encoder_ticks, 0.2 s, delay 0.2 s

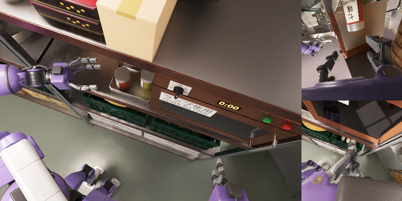R joints 27 88 50 98 102 -103 -2, 443 -457 191, 66 29 -69, 40 -92 0, 0. L joints 125 111 -110 134 66 22 34, 494 128 154, 55 -83 13, 83 55 0, 93. Torso joints 511. Camera 286 -234 912, 31 14 -94, 55 -83 6
2352,3051,2621,3164,3207,871,2026,0,3470,3315,799,3575,2800,2298,2439,93,511

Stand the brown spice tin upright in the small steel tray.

done
